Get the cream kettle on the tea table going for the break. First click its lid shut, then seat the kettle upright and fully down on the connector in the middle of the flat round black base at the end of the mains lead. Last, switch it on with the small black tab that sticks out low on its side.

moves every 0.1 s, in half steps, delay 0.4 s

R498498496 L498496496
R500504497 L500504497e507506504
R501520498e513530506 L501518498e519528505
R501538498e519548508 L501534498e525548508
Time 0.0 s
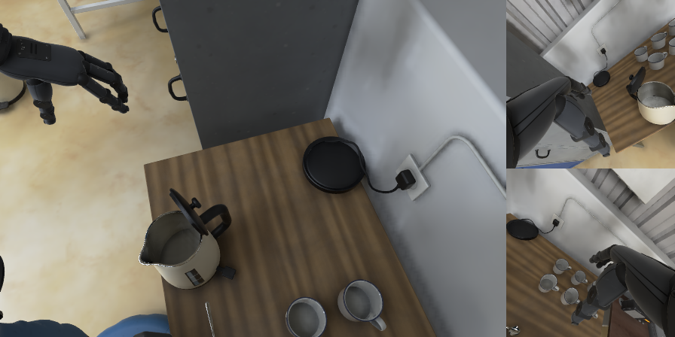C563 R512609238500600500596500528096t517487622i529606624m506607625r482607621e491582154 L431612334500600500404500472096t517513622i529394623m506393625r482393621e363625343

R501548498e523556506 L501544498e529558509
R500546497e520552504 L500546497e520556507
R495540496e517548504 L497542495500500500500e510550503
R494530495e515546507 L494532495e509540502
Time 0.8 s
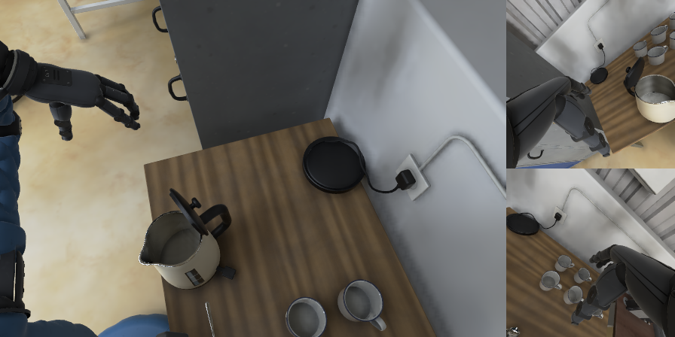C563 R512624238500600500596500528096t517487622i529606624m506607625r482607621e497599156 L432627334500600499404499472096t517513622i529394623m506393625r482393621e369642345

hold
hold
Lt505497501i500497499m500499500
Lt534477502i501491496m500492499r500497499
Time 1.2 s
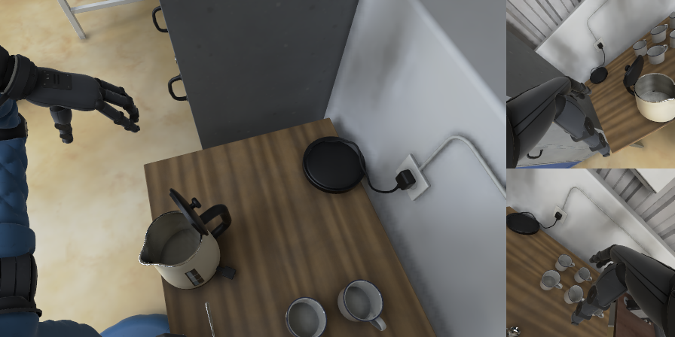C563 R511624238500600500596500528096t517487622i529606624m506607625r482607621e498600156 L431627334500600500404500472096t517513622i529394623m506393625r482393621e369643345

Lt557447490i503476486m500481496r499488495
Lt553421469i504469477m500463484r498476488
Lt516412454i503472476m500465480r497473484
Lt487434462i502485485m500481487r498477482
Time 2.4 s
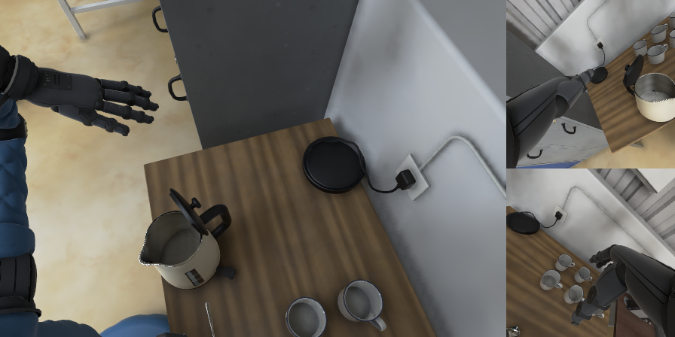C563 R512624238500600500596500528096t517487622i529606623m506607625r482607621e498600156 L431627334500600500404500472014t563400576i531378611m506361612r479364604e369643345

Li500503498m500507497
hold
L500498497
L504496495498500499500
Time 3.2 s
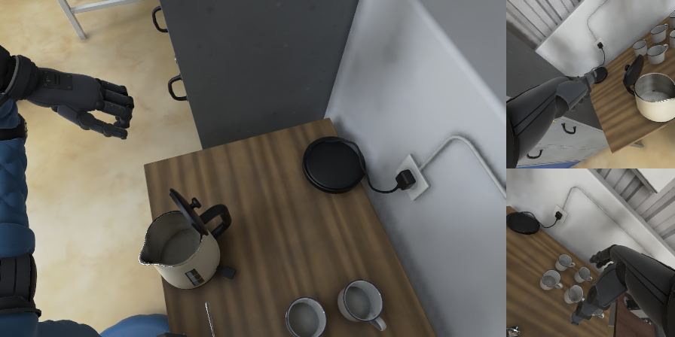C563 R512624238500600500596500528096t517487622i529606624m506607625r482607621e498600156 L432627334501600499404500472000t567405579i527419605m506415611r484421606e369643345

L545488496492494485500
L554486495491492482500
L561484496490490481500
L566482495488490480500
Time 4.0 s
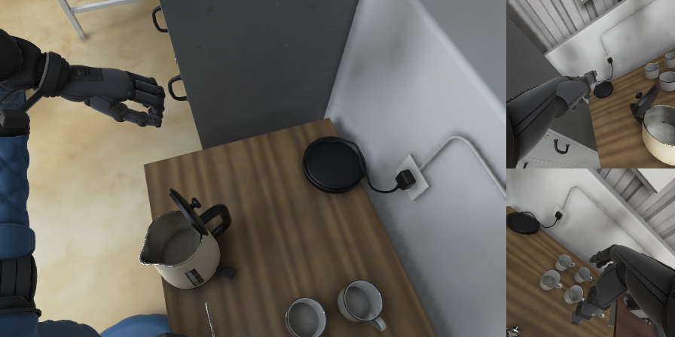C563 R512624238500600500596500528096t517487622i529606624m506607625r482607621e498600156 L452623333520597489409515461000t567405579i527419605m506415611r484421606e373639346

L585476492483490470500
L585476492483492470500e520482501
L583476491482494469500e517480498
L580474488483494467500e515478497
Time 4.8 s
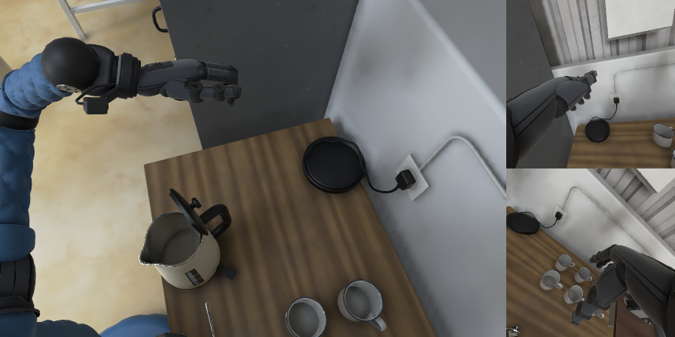C563 R512624238500600500596500528096t517487622i529606624m506607625r482607621e498600156 L490613331558576472425537445000t567405579i527419605m506415611r484421606e381631347

L549484478482510472500e517472496
L543492476483514473500e517474496
L533496473485518474500e518472494
L523502472485520480500e515474494
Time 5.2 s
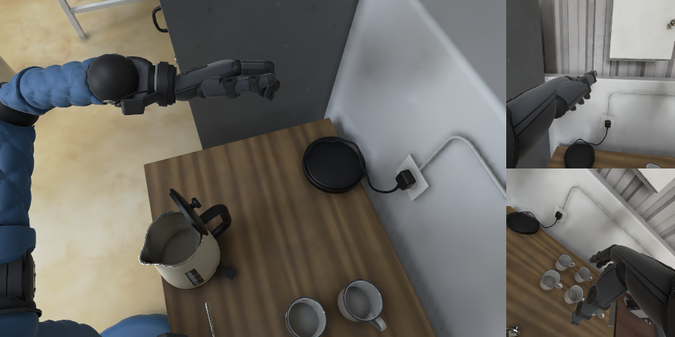C563 R512624238500600500596500528096t517487622i529606624m506607625r482607621e498600156 L508608327574554460434546441000t567405579i527419605m506415611r484421606e385626347

L513504472486524483500e514474493
L503510471485526487500e515472492
L496514473485528490500e511476493
L485516474485530493500e511478493
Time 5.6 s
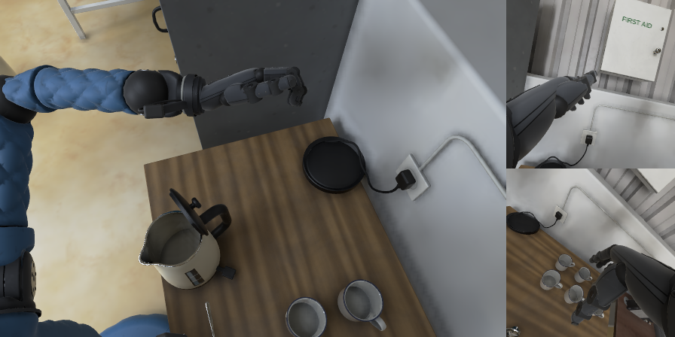C563 R512624238500600500596500528096t517487622i529606624m506607625r482607621e498600156 L514608322575538446434550444000t567405579i527419605m506415611r484421606e388620346

L475524477484532500500e508482494
L469526482485532503500e505484494
L462530484484534507500
L455530486484534510500
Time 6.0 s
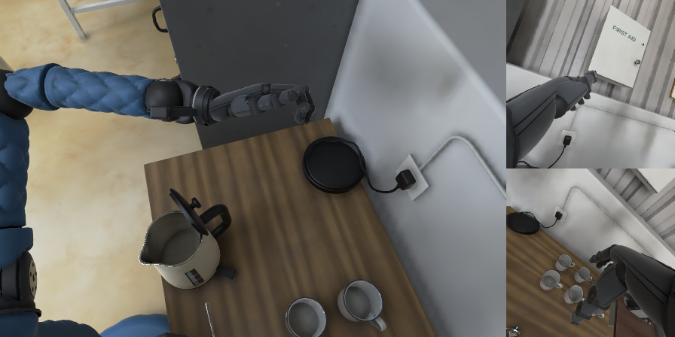C563 R512624238500600500596500528096t517487622i529606624m506607625r482607621e498600156 L514611316564525428427550453000t567405579i527419605m506415611r484421606e389615344

L449532489483532514500
L447532492485532518500
L444532495486532520500
L444530498488530521500
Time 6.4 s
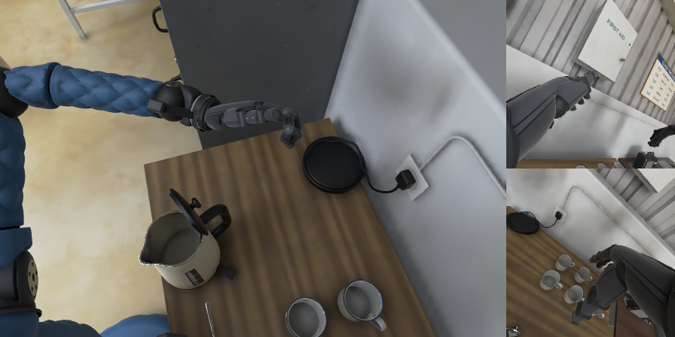C563 R512624238500600500596500528096t517487622i529606623m506607625r482607621e498600156 L505618312543518412415541467000t567405579i527419605m506415611r484421606e389613343

L446528499486528523500
L449526499488524524500e500500500
L450526500489522522500
L453520503492520519500
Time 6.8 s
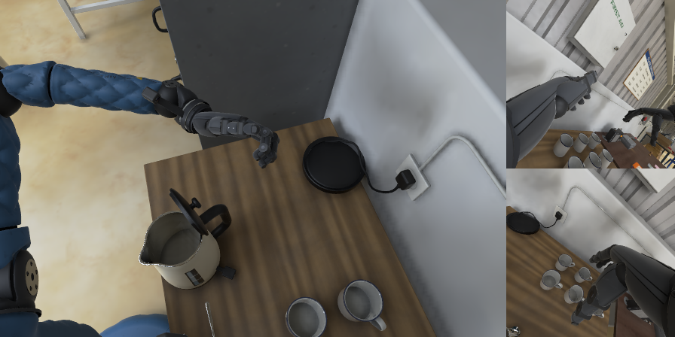C563 R512624238500600500596500528096t517487622i529606623m506607625r482607621e498600156 L493626311519511403404525484000t567405579i527419605m506415611r484421606e387611342

L459516502493518518500
L464514499494516516500e504502501
L472510500496512515500e503504503
L477506499497508510500
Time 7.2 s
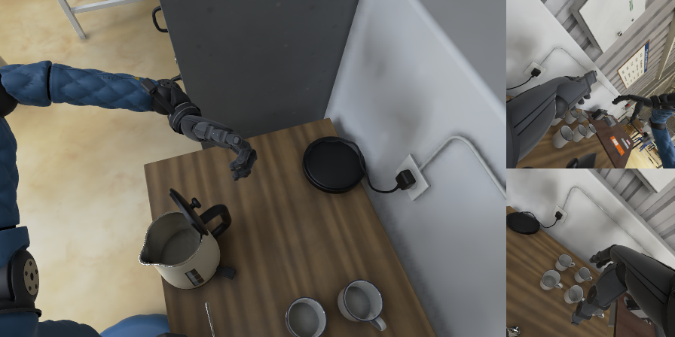C563 R512624238500600500596500528096t517487622i529606624m506607625r482607621e498600156 L482632312502504400400507499000t567405579i527419605m506415611r484421606e386610342

L483502499498506506500
L490500497499504504500
hold
hold
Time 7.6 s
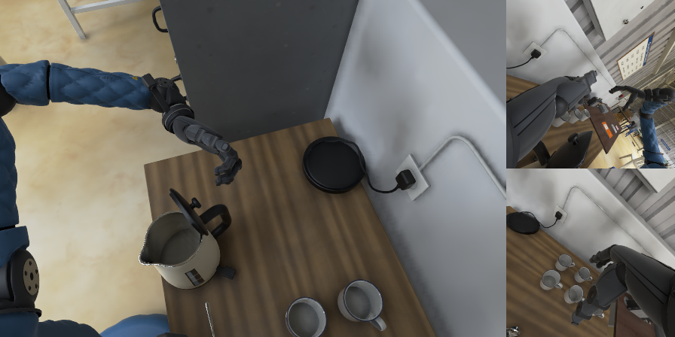C563 R512624238500600500596500528096t517487622i529606623m506607625r482607621e498600156 L475634312493500400400497508000t567405579i527419605m506415611r484421606e385610341

hold
hold
hold
L497494495
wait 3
L473498480
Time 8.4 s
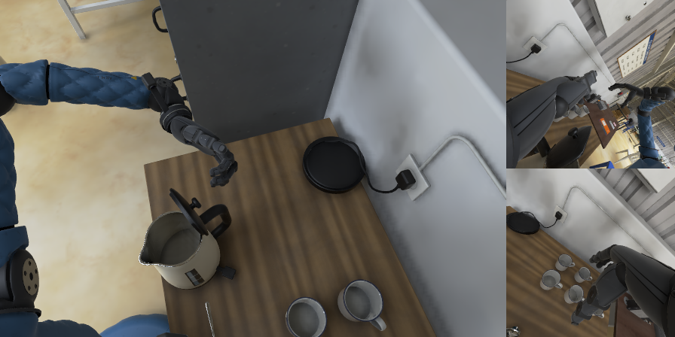C563 R512624238500600500596500528096t517487622i529606624m506607625r482607621e498600156 L474635312491499400401495509000t567405579i527419605m506415611r484421606e385610341

L447500461
L436500455
L439502454
L442504457
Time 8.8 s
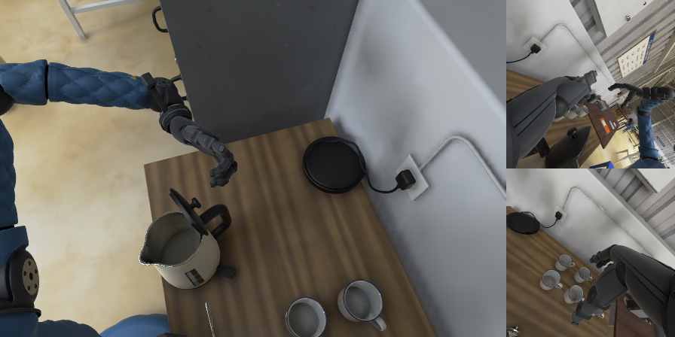C563 R512624238500600500596500528096t517487622i529606624m506607625r482607621e498600156 L472635311491499400401495509000t567405579i527419605m506415611r484421606e383609341

L442508457
L444516458
L446524458
L454534462
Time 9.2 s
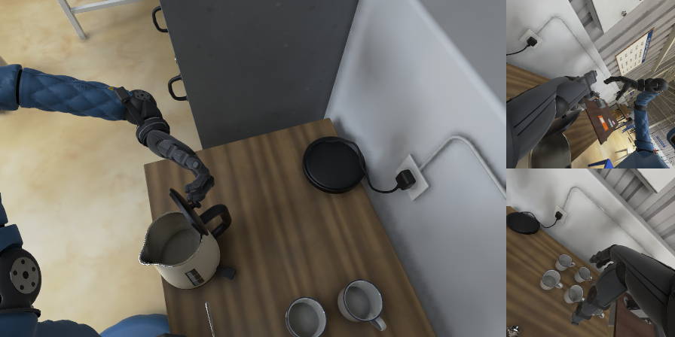C563 R512624238500600500596500528096t517487622i529606624m506607625r482607621e498600156 L459636301491499400401495509000t567405579i527419605m506415611r484421606e372603335

L463540469
L478546482
L491548492
L497540497
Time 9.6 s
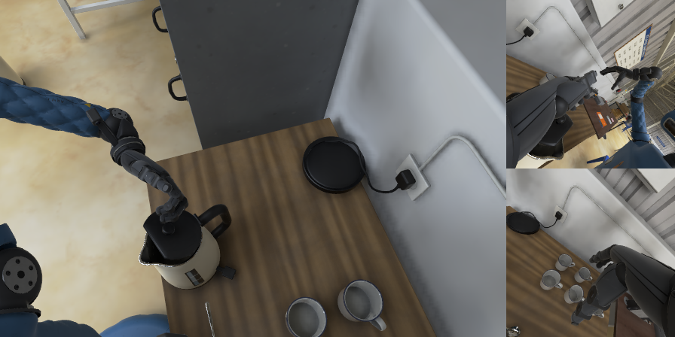C563 R512624238500600500596500528096t517487622i529606624m506607625r482607621e498600156 L449640294491499400401495509000t567405579i527419605m506415611r484421606e366600331

L497528497
L498512496
hold
hold
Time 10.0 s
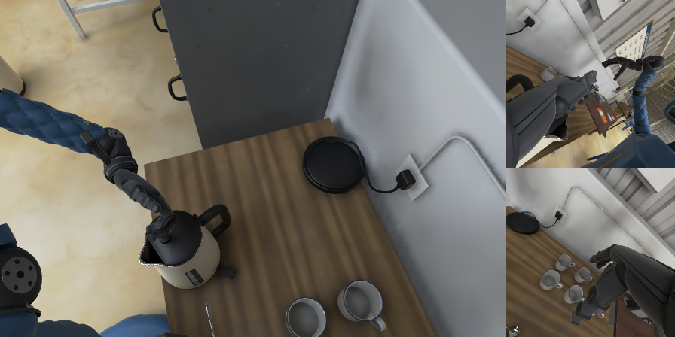C563 R512624238500600500596500528096t517487622i529606623m506607625r482607621e498600156 L445652291491498400401495509000t567405579i527419605m506415611r484421606e368605334

hold
L519476508
L543456520500502503500
L566470527
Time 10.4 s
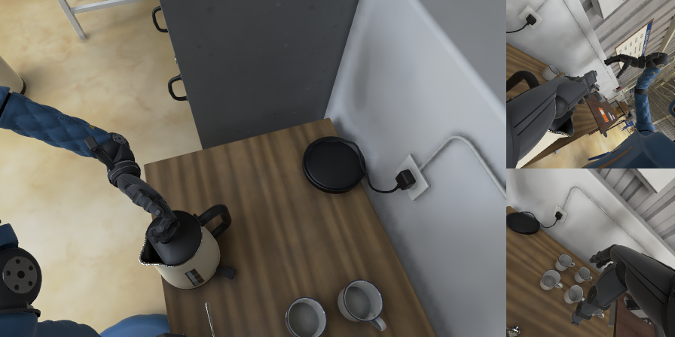C563 R512624238500600500596500528096t517487622i529606624m506607625r482607621e498600156 L445653291491499400401496509000t567405579i527419605m506415611r484422605e368606335

L580498525500504500500
L573510522
L560510519500502500500
L552506512e528582529
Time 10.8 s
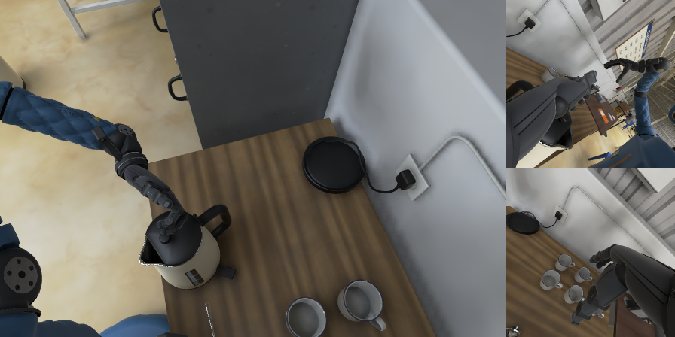C563 R512624238500600500596500528096t517487622i529606624m506607625r482607621e498600156 L456648295489499401401495511000t567405579i527419605m506415611r484421606e371608337

L547506513500500500500e528578523
L538506514e531540513
L532506511e542504506
L532504508500500500500e551478501
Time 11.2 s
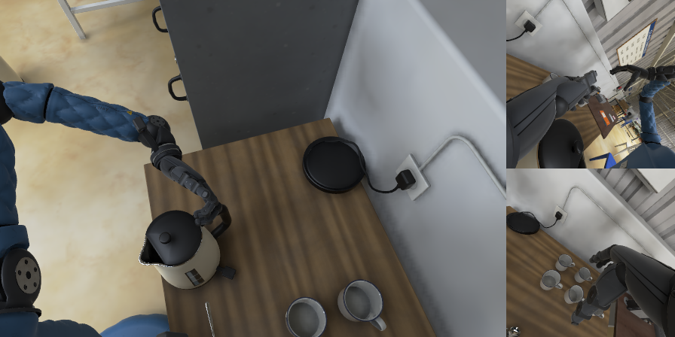C563 R512624238500600500596500528096t517487622i529606624m506607625r482607621e498600156 L469651299486499401401495514000t567405579i527419605m506415611r484421606e380624345

L530504507e559468497
L538516508500502500500e576464493
L548534511500504500500e599478491
L549556513500506500500
